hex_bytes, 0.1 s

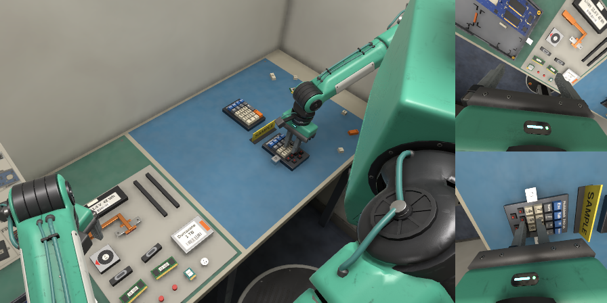R 263 898 801, -6 100 -6, -69 0 73, 22. L -250 686 297, 0 100 0, 39 0 92, 110. Base. Camera 943, 4 76 65, 100 -6 0

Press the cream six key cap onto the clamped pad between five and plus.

7FE7FE7E7800800800BB8800800800800800800000800800800
